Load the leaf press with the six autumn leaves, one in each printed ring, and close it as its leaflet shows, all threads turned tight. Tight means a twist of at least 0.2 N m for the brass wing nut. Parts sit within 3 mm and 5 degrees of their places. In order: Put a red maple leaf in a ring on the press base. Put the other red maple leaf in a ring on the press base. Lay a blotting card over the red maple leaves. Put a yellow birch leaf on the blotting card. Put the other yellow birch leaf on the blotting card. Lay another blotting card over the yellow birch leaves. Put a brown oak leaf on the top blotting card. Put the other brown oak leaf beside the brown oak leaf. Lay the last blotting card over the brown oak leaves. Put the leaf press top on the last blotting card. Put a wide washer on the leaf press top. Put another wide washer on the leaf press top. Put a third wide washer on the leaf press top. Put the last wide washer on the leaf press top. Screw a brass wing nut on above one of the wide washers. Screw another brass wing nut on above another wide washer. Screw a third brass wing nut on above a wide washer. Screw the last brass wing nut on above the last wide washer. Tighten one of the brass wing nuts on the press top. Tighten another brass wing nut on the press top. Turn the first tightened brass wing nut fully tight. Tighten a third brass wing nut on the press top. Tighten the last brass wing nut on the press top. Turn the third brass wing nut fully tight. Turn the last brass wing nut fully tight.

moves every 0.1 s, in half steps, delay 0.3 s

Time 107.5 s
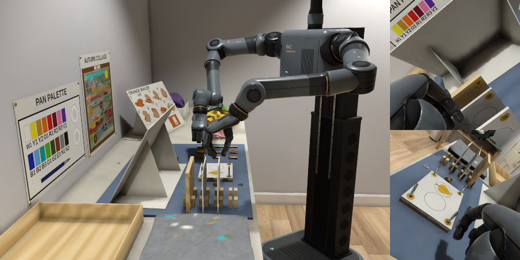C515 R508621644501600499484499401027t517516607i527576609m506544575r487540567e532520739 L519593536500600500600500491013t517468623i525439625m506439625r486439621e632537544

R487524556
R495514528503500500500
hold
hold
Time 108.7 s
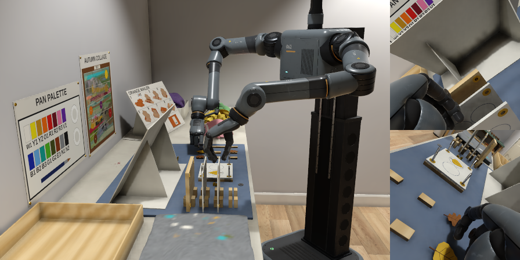C515 R507632662501600501485501401027t517516607i527576609m506544575r487540567e535521745 L520597535500600500600500491013t517468623i525439625m506439625r486439621e631539545

R500500500 L500516500
L501504502
hold
hold
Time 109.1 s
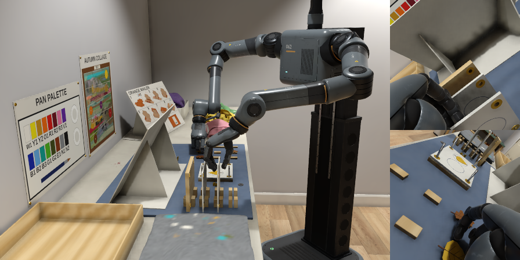C515 R508636662500600500485500401027t517516607i527576609m506544575r487540567e536526746 L519604535500600500600500490013t517468623i525439625m506439625r486439621e630542546

Rt500503500i500497500 Lt500497500i500502500m500503500r500503500
Rt500505500i499495500 Lt500495500i500505500m500505500r500505500
Lm500505500r500505500
Rt500504500i499495500 Lt500496500i500505500m500506500r500505500
Ri499495500 Lt500496500i500505500m500506500r500505500
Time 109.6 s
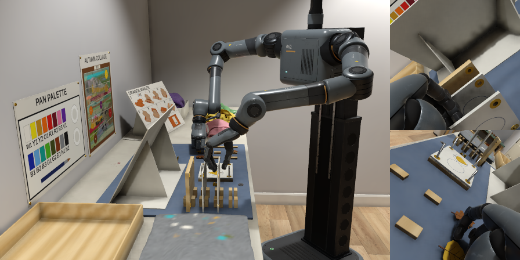C515 R508636662500600500485500401027t517516607i527575609m506544575r487540567e536526746 L520604536500600500600500491012t517468623i525439625m506440625r486439621e631542546

Rt500498500i500499500 Lt500499500i500505500m500501499r500505500
Ri500500499m500500499r500500499 Lt501493497i500504498m500503498r500502499
Rm500500498 Lt503478491i499510495m500506496r500504498
Rt500501500i500498500r500500498 Lt505466483i499517491m500510495r500506497
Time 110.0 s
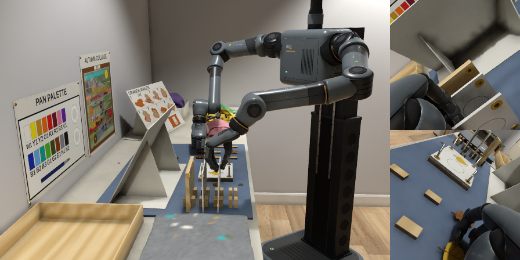C515 R508635662500600500485500401020t517521608i526570609m506544575r487540567e536526746 L520604536500600500600500490002t516463624i524445625m506445626r487445621e631542546

Lt506465481i499518490m500511494
Rm500500499 Lt506465481i498519490
L500498500500500500500
Lt506466482m500511494
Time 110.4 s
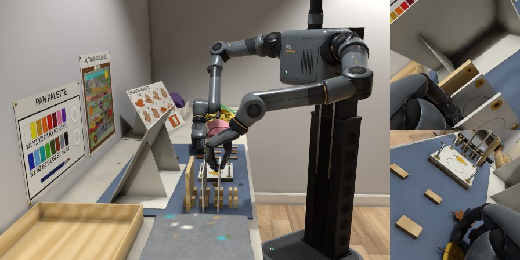C515 R508636662500600500485500401021t517519608i526569609m506544573r487540565e536526746 L520604536500600500600500490000t516461623i524447624m506446624r487446621e631542546

hold
L500496500
L500482500
L500466500
L500458500
L500456500
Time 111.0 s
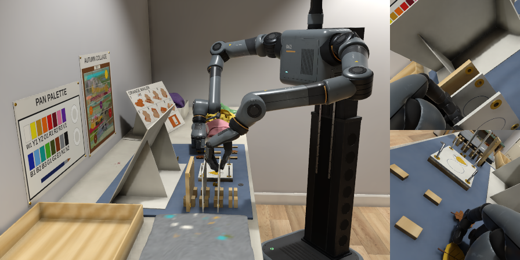C515 R508635662500600500485500401020t517520608i526569609m506544573r487540565e536526746 L520604535500600500599500490000t516461623i524447624m506446624r487446621e631542546

L500460500
L501464502
L500480500
R500500500 L500494500
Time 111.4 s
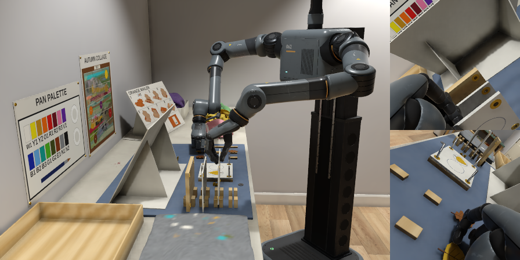C515 R508635662500600500485500401020t517520608i526569609m506544573r487540565e536526746 L520595535500600500600500490000t516461623i524446624m506447624r487447621e632538545

R500498500
R500496500
R500492500t500501500
R500486500
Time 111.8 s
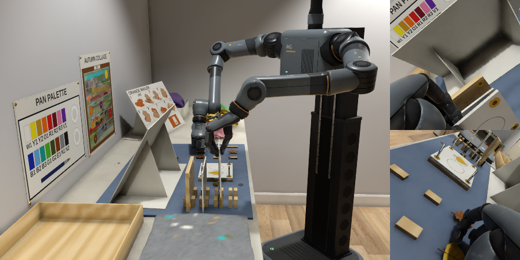C515 R508635662500600500485500401020t517520608i526569609m506544573r487540565e536526746 L520592535500600500600500490000t516461623i524446624m506447624r487447621e632537544

R502468493
R504448483i500498499
R510436457t500501499
R517434430
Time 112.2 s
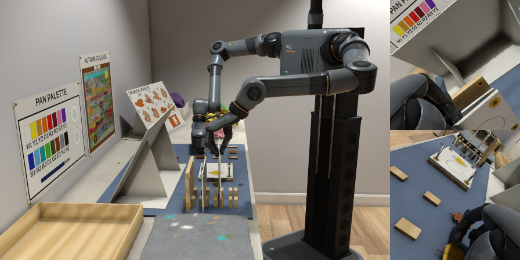C515 R508633662500600500485500401019t517521608i526568609m506544573r487540565e536524747 L520592535500600500600500490000t516461623i524446624m506447624r487447621e632537544

R521444408
R522456400500502500500
R524474395
R526488391e474536430
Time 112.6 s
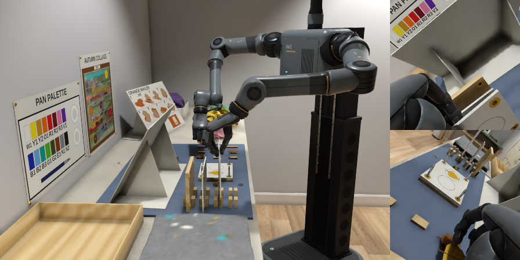C515 R511620651500600500485500401019t517521607i526568609m506544573r487540565e535521744 L520592536500600500600500490000t516461623i524446624m506447624r487447621e632537544

R524500390e477538420
R524512393e484546416
R524528398498502501500e493554414
R521540408e501554418
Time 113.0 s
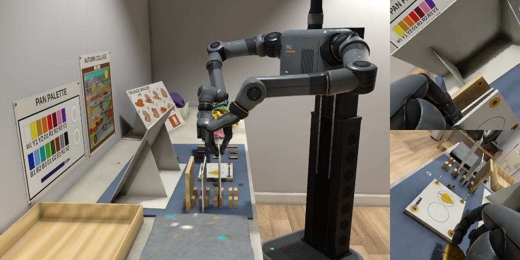C515 R515615631500600501484501401018t517521607i526568609m506544573r487540565e531526734 L520592535500600500600500490000t516461623i524446624m506447624r487447621e632537544

R515544432
R510540457
R504524480
R502508496
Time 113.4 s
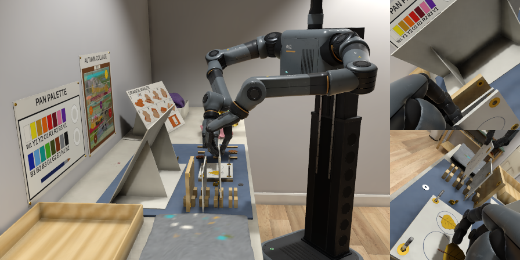C515 R521622607500600501483501401018t517521607i526568609m506544573r487540565e529539712 L520592535500600500600500490000t516461623i524446624m506447624r487447621e632537544

hold
hold
hold
hold
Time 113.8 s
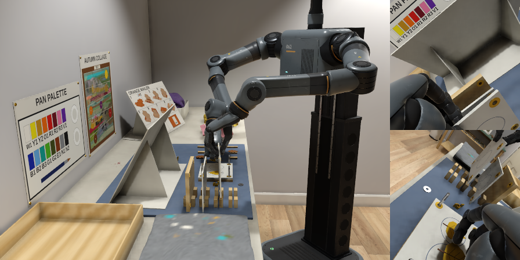C515 R522626603500600500483500401018t517521607i526568609m506544573r487540565e530542710 L520592535500600500600500490000t516461623i524446624m506447624r487447621e632537544

R500518500499504498500
R502534499498508494500
R502534499499508496500
R500524500499504498500 Lm500510496r500506497
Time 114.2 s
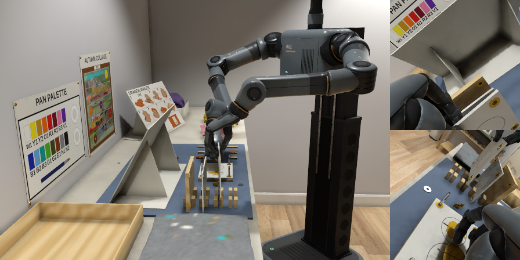C515 R522627603500600500482500402018t517521607i526568609m506544573r487540565e530543710 L520592535500600500600500490000t516461623i524446624m506447624r487447621e632537544

hold
R500504500
hold
hold
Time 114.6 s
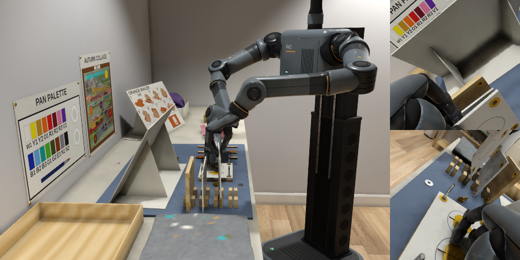C515 R522633603503600499479500402018t517521607i526568609m506544573r487540565e532547709 L520592535500600500600500490000t517461623i524446624m506447625r487448620e632537544

Rt500501500i500499500
Rt500501500
Rt500499500i500501500
Rt500498500
Ri500502500
Rt500498500
hold
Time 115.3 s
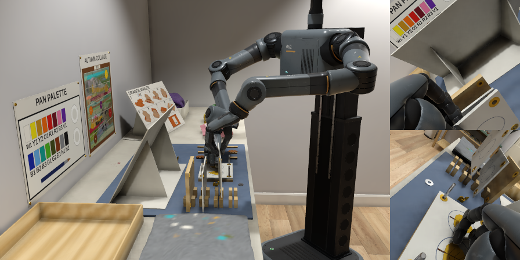C515 R522633603503600499479500402019t517521607i526568609m506544573r487540565e532547709 L520592535500600500600500490000t517461623i524446624m506447625r487448620e632537544

hold
hold
hold
R501490502t500496500i500504500
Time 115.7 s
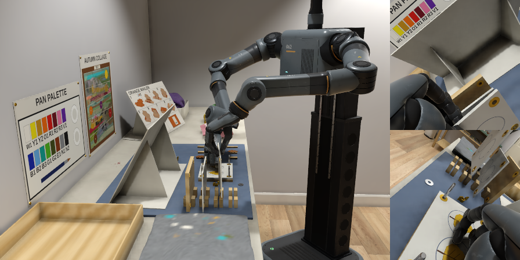C515 R522633603503600499479500402022t517519607i526570609m506544573r487540565e532547709 L520592535500600500600500490000t517461623i524446624m506447625r487448620e632537544

R500476503i500505500 L501496504498502501500
R497456505t500496500i500503500 L510480521490510501500
R495440515500502500500t500497500 L518462540483518501500
R481440545501508502500 L525452563473526502500
